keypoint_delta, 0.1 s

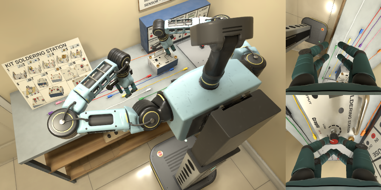R 130 849 875, 36 92 15, -38 0 93, 16, tips 19 -15 130, 19 18 130, -19 6 130, -19 -4 130. L -119 742 506, 0 100 0, -72 0 70, 21, tips 18 18 131, 19 -19 131, -19 -19 131, -19 19 131. Base. Camera 963, -4 84 54, 100 5 0

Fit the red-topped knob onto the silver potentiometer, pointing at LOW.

R500507500495501514506501487t500517493i500471485m500475484r500525484 L500500500500500500500500500i500500500m500501500r500500500 B500500500
